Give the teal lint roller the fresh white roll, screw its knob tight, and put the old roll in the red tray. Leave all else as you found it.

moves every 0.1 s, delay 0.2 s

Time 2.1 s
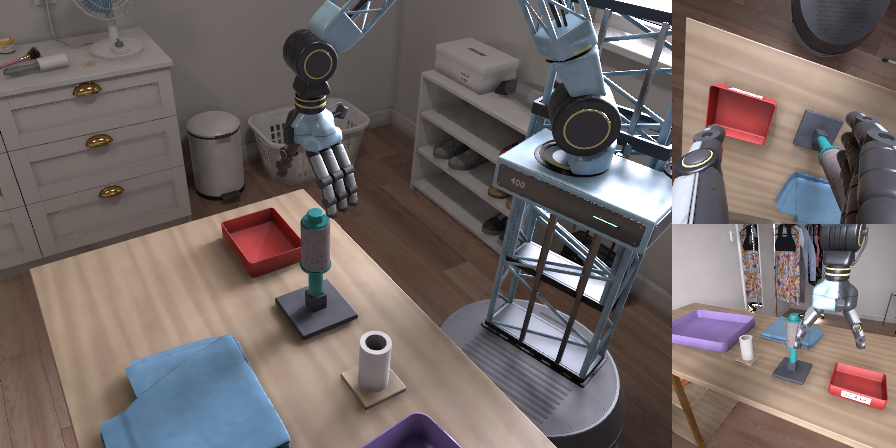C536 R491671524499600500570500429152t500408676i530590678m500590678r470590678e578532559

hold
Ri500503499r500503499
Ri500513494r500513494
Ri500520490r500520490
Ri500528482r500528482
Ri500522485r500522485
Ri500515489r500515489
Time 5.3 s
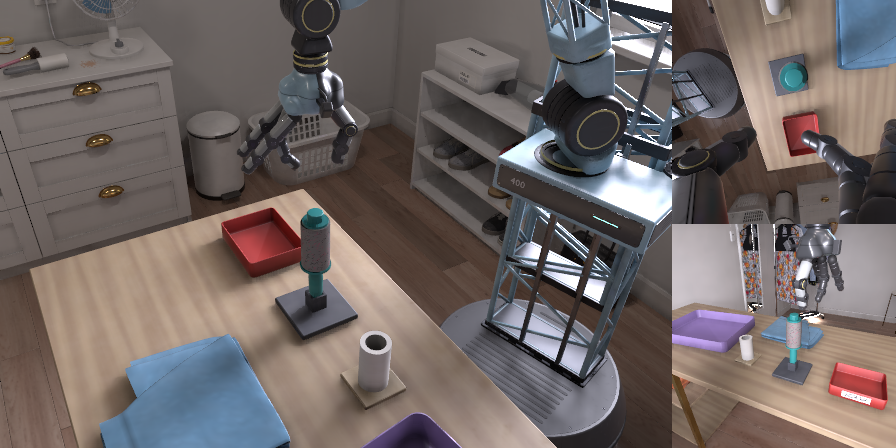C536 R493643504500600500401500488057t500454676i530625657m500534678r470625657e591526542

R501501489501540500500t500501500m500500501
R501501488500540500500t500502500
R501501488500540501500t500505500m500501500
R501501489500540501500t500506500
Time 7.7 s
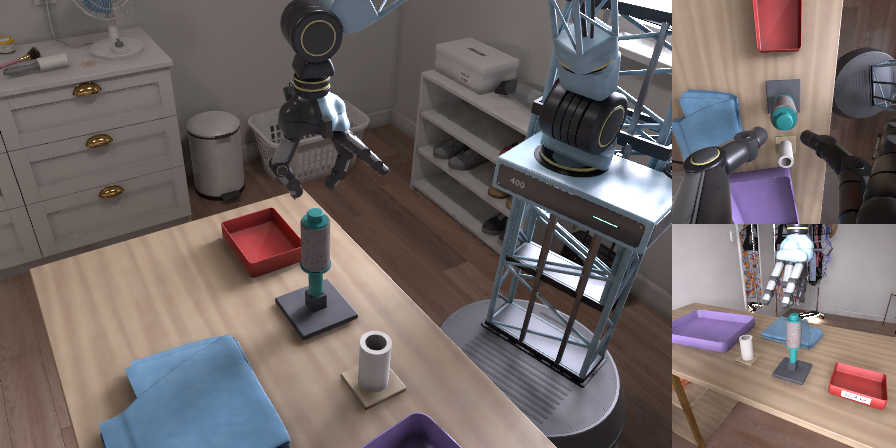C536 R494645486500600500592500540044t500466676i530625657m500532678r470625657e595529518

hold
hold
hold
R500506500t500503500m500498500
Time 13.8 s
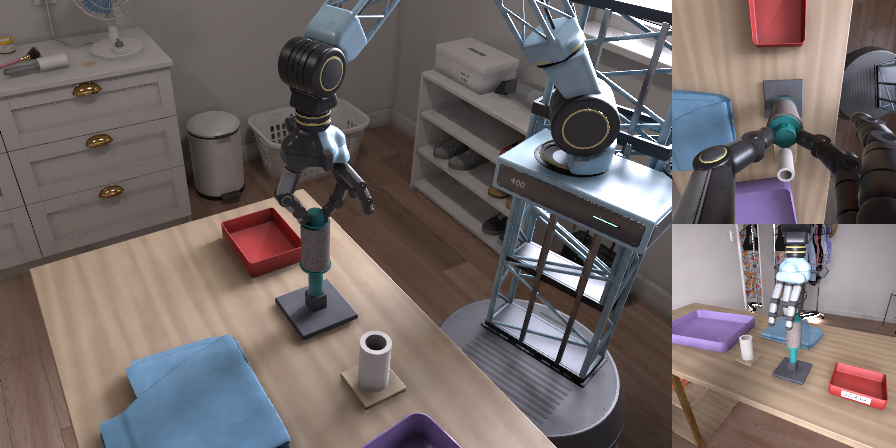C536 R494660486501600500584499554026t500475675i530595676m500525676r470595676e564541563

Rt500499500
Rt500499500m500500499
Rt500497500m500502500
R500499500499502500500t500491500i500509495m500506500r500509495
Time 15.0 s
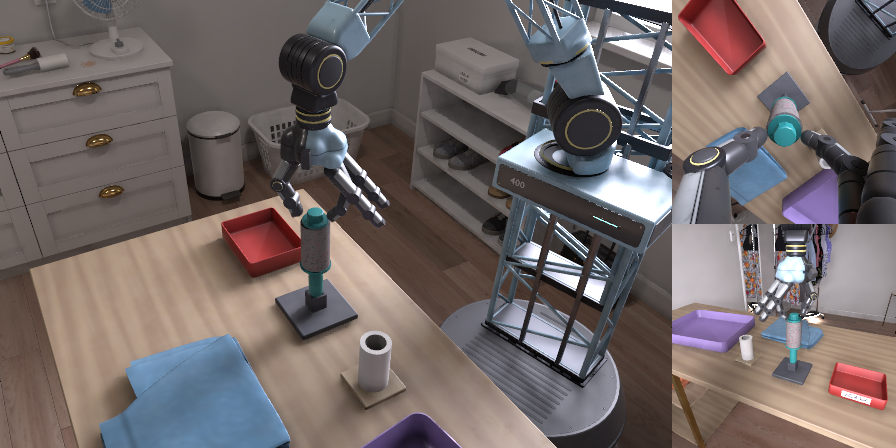C536 R495659486500600500593500464044t500465676i530621660m500533678r470621660e572535553

R500500500500545500500i500504496r500504496
R500500500501544500500e506497489
R500500500501544500500
R500500500500544501500i500504496r500504496
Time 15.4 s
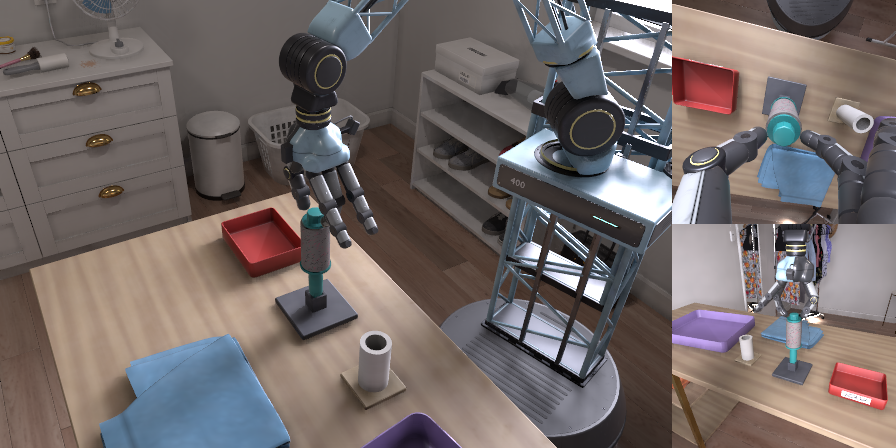C536 R494659486500600500549500413044t500465676i530622660m500533678r470622660e575533547

R500500500500544501500i500503497
R501500500500544500500
R500500500500545500500
R500500500501545500500
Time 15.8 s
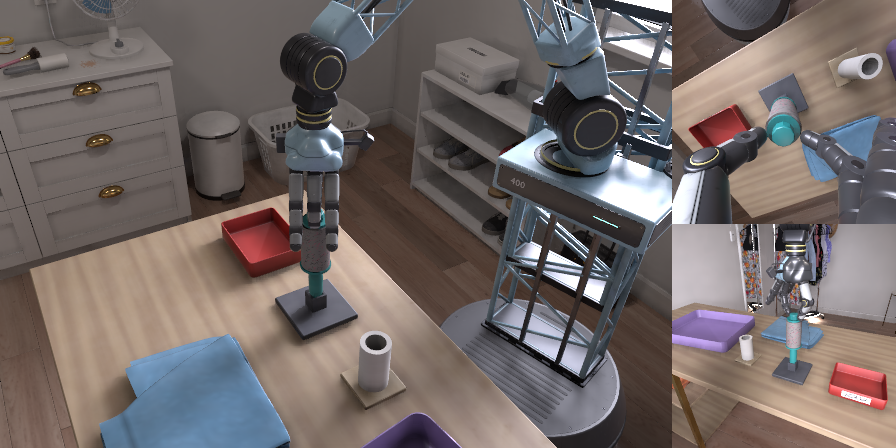C536 R495659486500600500484500401044t500465676i530621660m500533678r470621660e578532542

R501499499501544500500i500503497
R500499500500544500500
R500500500500544501500
R500500500500544500500i500503497e503499493
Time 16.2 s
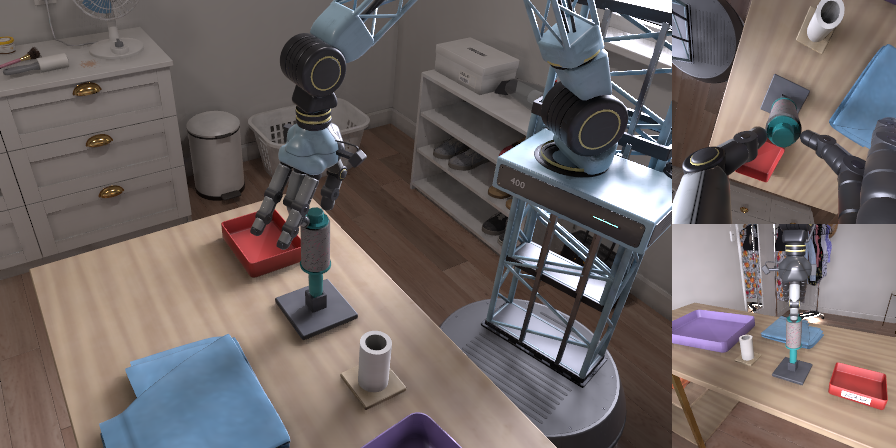C536 R495659486500600500426500433044t500465676i530620661m500533678r470621660e581531537

R500500500500544500500
R500500501500545500500i500503497
R501500499501544500500i500506494
R501500499501544500500
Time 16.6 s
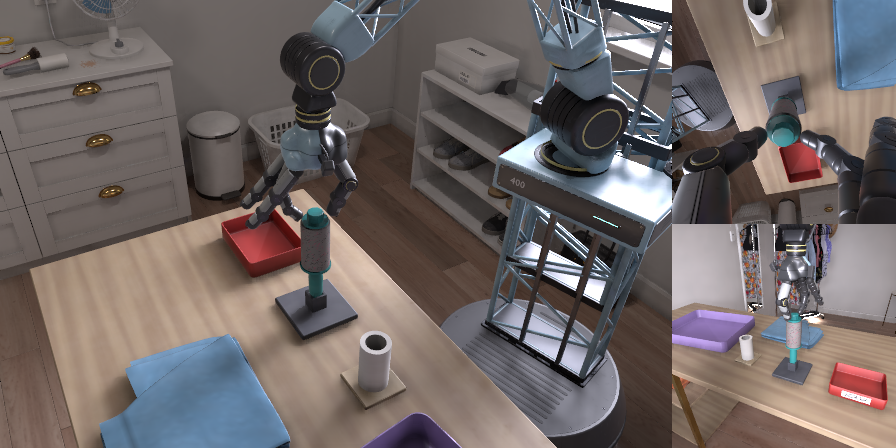C536 R494659486500600500400500494044t500465676i530618663m500533678r470621660e583531533

R499500500500544501500
R500500500500544501500
R500500500501544500500
R500500500501545500500
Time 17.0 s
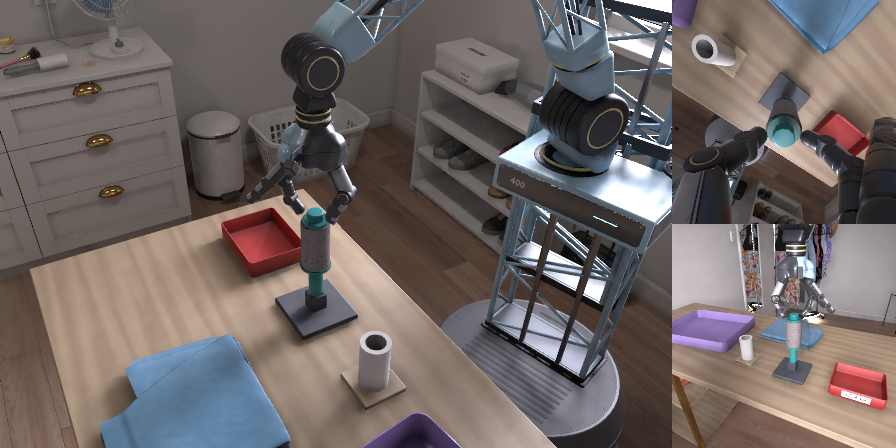C536 R494659486500600500418500557044t500465676i530619662m500533678r470621660e585531528

R500500500500545500500
R500500500500544501500e504500494
R500500500501544500500
R500500500500544500500
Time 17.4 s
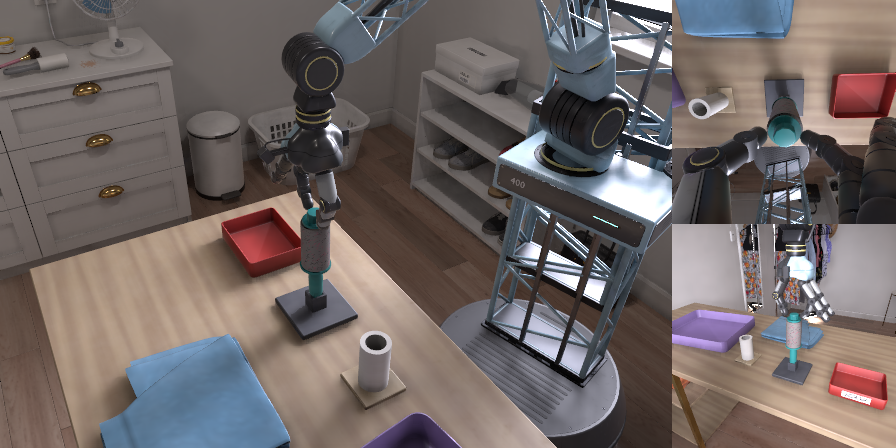C536 R494659486500600500472500596044t500465676i530619662m500533678r470621660e587531524

R500500499500544500500
R500500500501545500500
R500501500501545500500
R500501500500544501500t500502500m500498500r500503497
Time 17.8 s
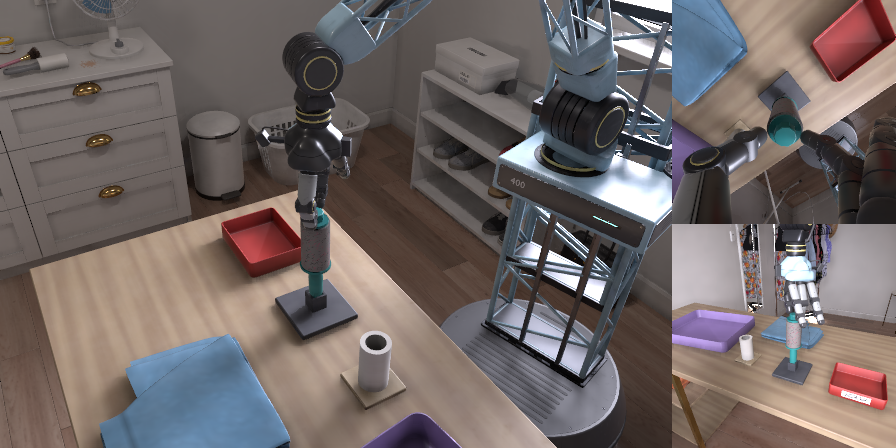C536 R495659486500600500538500592044t500465676i530619662m500533678r470621660e588532520

R500501500501544501500
R500501500501543500500t500506499i500504497m500492499r500501499
R500501499500529500500t500502500i500506495m500499500r500504496
R500501500500511500500t500505500m500497500
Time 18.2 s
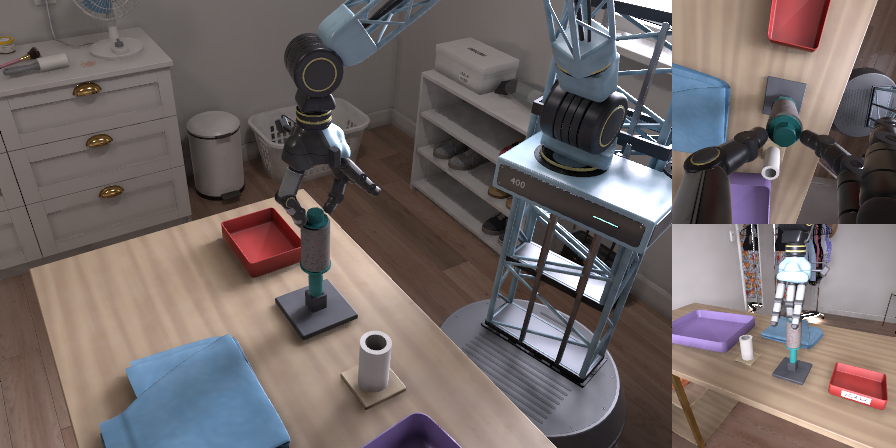C536 R495660486500600500587500549040t500467676i530619662m500530678r470620661e590532514

Rt500506501m500496501
Rt500506500m500494500
R500500500500500500500t500505500m500496500
Rt500506500m500501500
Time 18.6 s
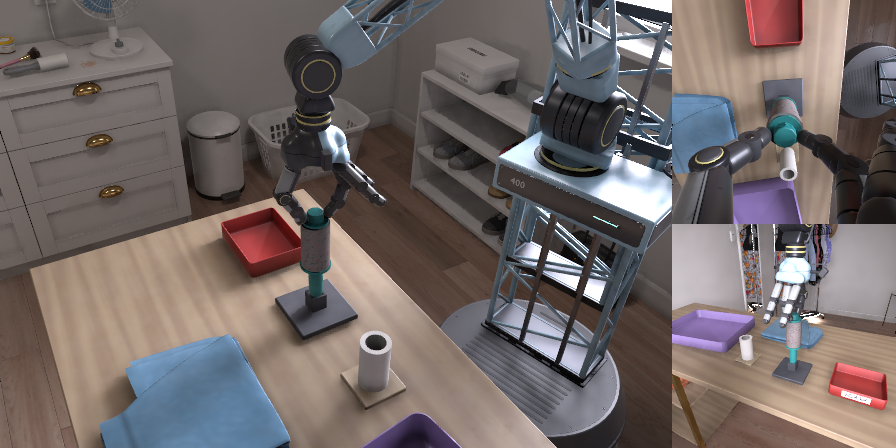C536 R495660486500600500592500540031t500473676i530624657m500527678r470620661e590533513

R500500500500499500500t500506498i500499501m500491497r500503497
R500501500500484500500t500511496i500495504m500481493r500499500
R500501500500467500500t500514494i500491507m500473490r500496503
R500501500500458500500i500492507r500494504e494498514
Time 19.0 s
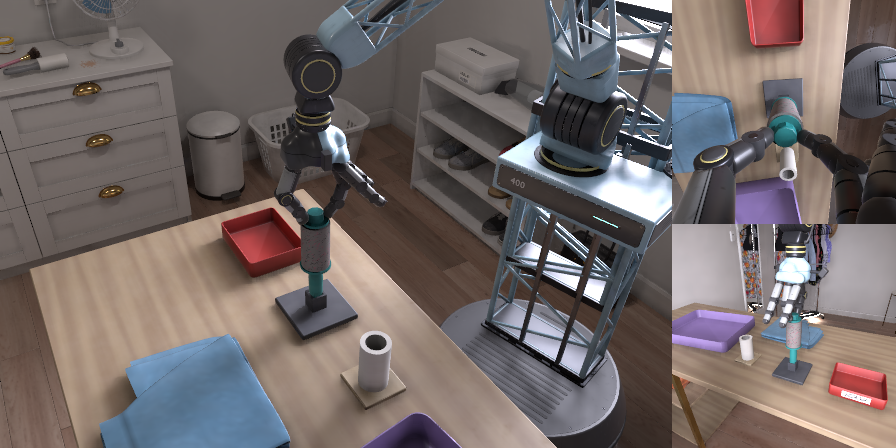C536 R495660486500600500588500548028t500475676i530623658m500527678r470618663e590533514

R500502500499455500500t500514495i500492506r500495503
R500502500499455500500i500492506r500497502
R500502500499455500500i500492505m500474491
R499502500499455500500i500492505r500502498
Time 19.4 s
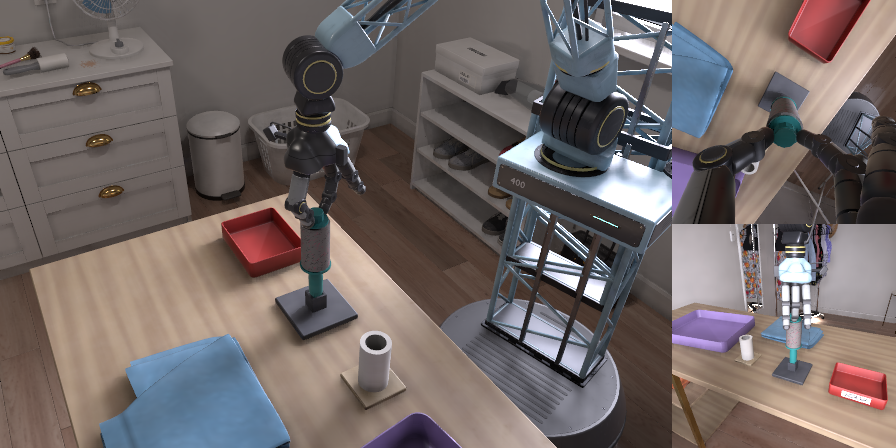C536 R495660486501600501540499591028t500476675i530613667m500527678r470606671e588532519

R499502500498455500500i500492505
R499502500498455500500i500492505r500503498
R499502500498456500500
R499502500498456500500
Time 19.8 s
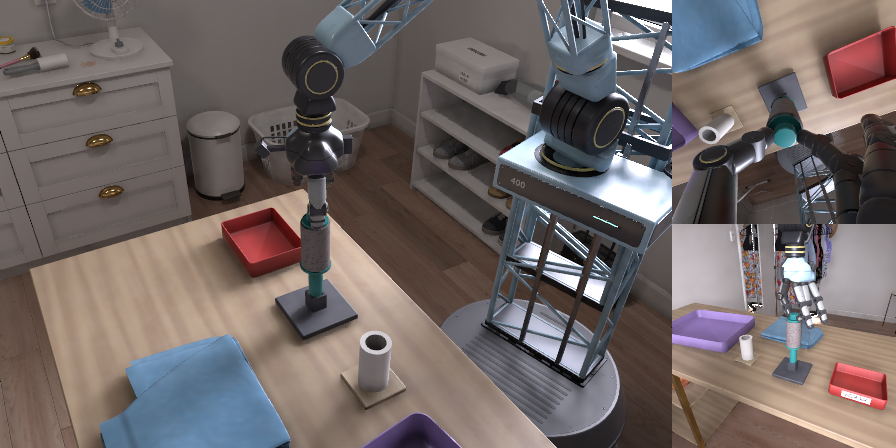C536 R495660486501600501474499597028t500476675i530603673m500527678r470603673e586532523

R499502499498455500500
R499502499498455500500
R499502499498455499500
R500502499499455499500
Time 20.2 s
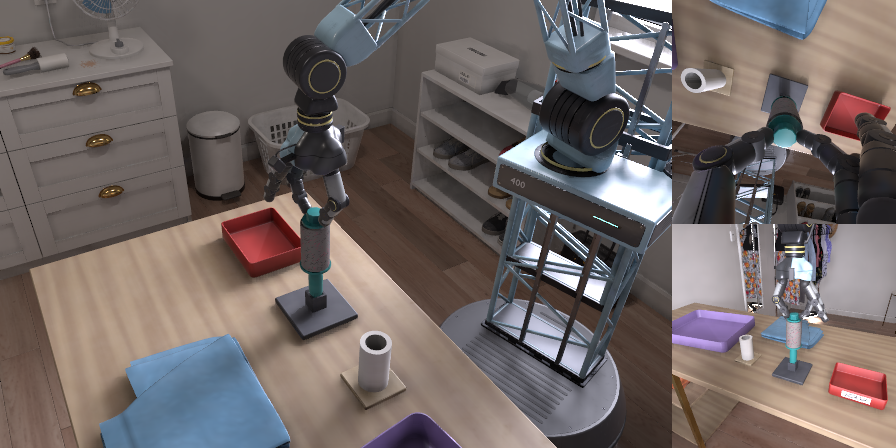C536 R495660486499600501420499559028t500475676i530600675m500526678r470605672e585531528

R500502499499455499500e492501514
R500502499499456499500
R500502499499456498500
R500502499499455498500
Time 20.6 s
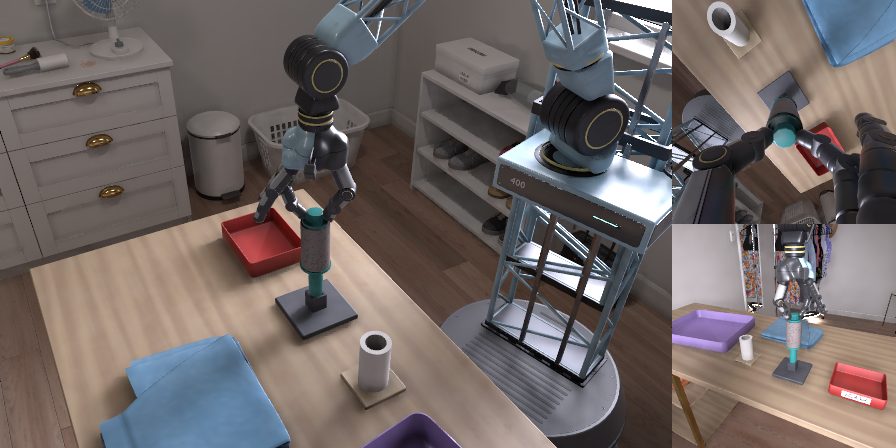C536 R495660487499600501400499496028t500475676i530600675m500526678r470605672e583531533

R500503499499455498500
R500503499500455499500
R501503499500455499500
R501503499500455498500
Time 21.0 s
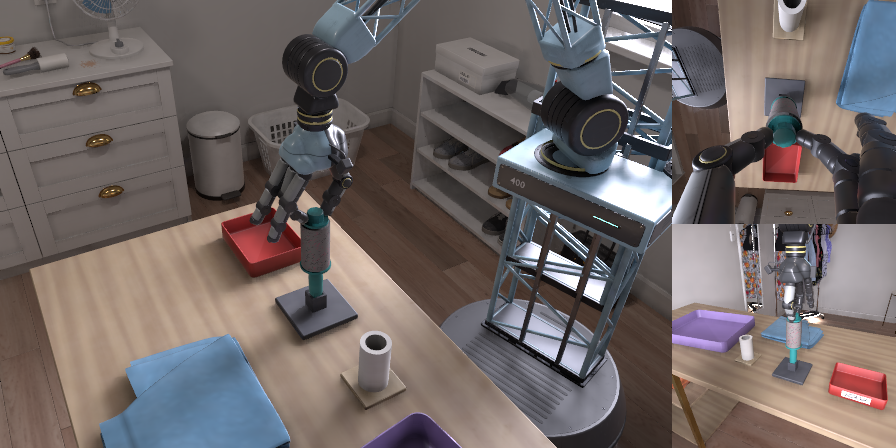C536 R494660487498600500424499434028t500475676i530600675m500526678r470605672e581531537

R500503499500456498500
R501503499501456498500
R501503499501455499500e489505513
R501503500501455499500
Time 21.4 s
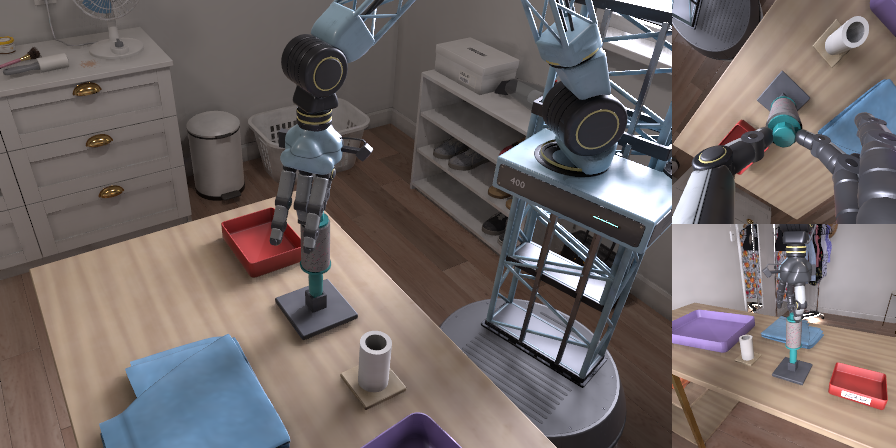C536 R494660486499600499482499402028t500475676i530600675m500526678r470605672e578532542

R501503500501455499500
R501503500501455499500
R501503500501455499500
R501503500501454500500
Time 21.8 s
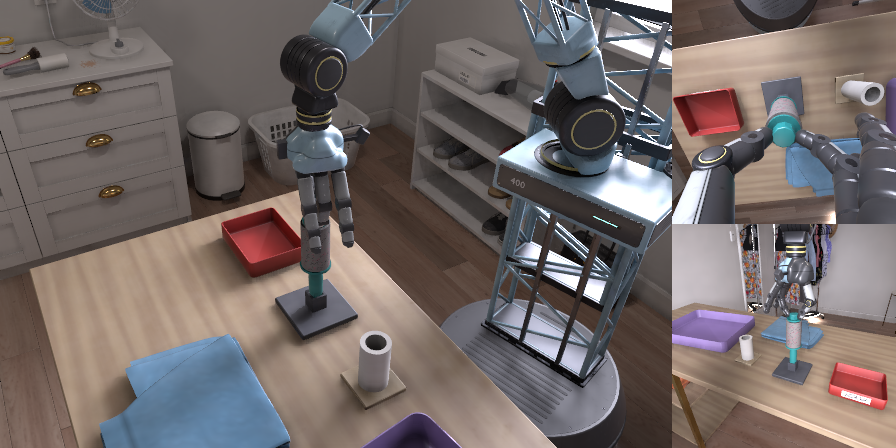C536 R494660486500600499548499412028t500474676i530600675m500526678r470605672e575534548

R500503500501453500500
R500503500501453500500
R500503500501453500500
R500503501501454500500e488508518
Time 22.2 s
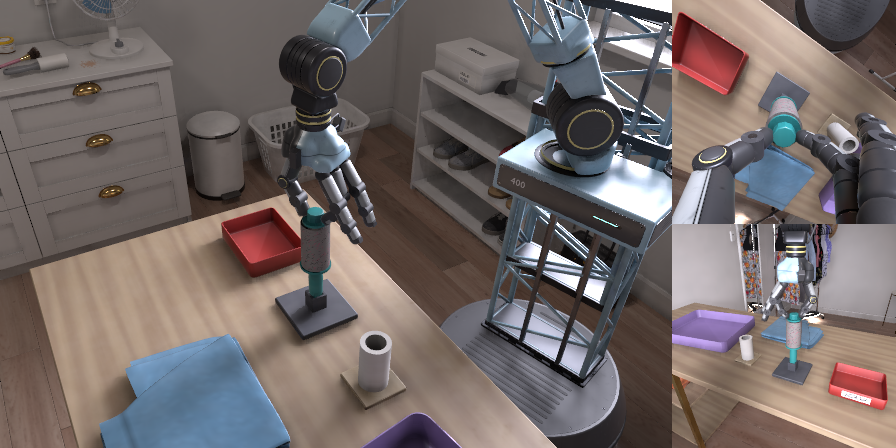C536 R494660486500600499593499463028t500474676i530600675m500526678r470605672e571536553

R500503501500454500500
R500503501500453501500
R500503500500454501500t500513495m500479492
R499502500500469501500t500505498m500491497r500501499
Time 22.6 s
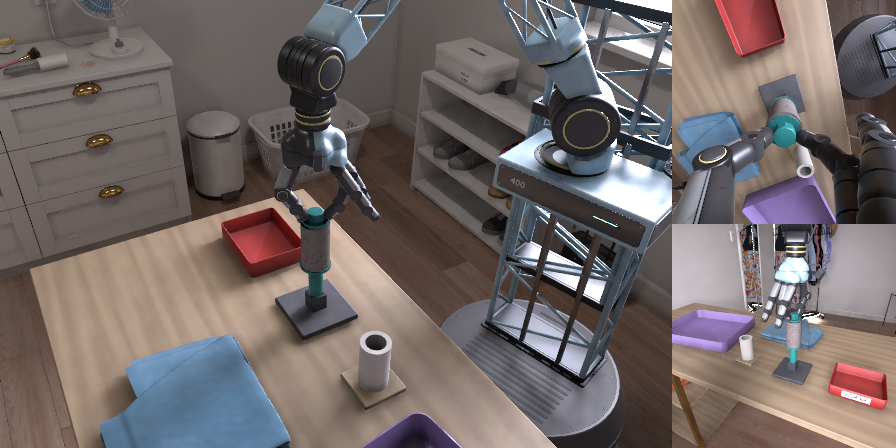C536 R495660486501600500595499532028t500475676i530600675m500526678r470605672e566539561

R499500500500488501500t500499500m500501500r500501500
Rr500501500
Rt500498500
Rm500501500
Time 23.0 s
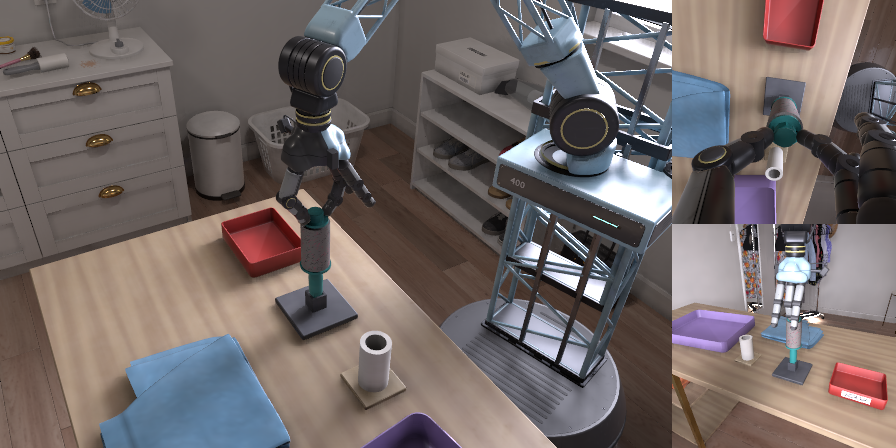C536 R495660486500600500582500557030t500474676i530600675m500527678r470604673e564541564

R500500501t500497500i500502499m500502500r500501499
Rt500493500i500507496m500507500r500506496
Rt500493500i500514491m500507500r500508495
Ri500517488m500504500r500515490
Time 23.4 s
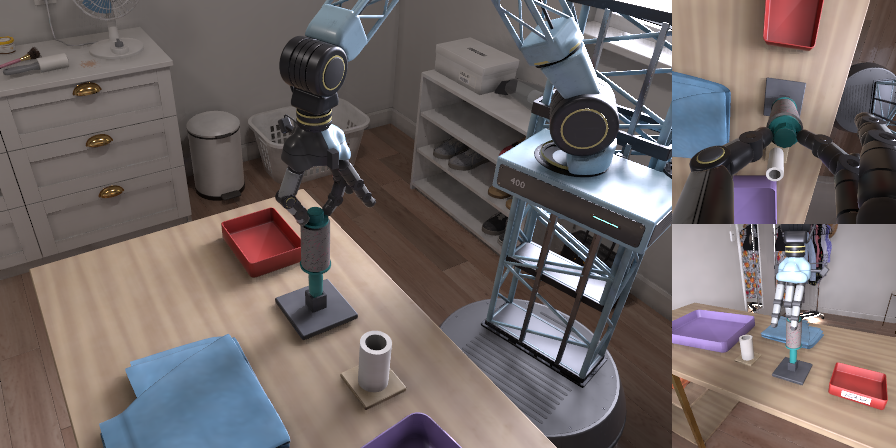C536 R495660486500600500582500557035t500471676i530602674m500529678r470604673e564541564

R500498500i500516488r500510493
R500497501500506500500i500512491m500499500r500507495
R501497501500523500500i500507494r500505495
R501498500500539500500i500504497r500506495
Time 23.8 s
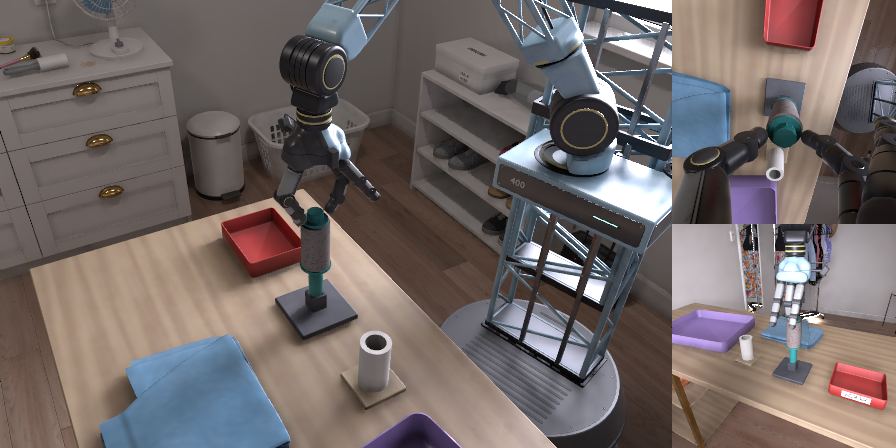C536 R494659487500600500584500554044t500466676i530620661m500533678r470617664e565540564

R500499499500546500500i500502498r500508493
R500500500500547500500r500509492
R500500500500546500500r500505496
R500500500500546500500r500503497
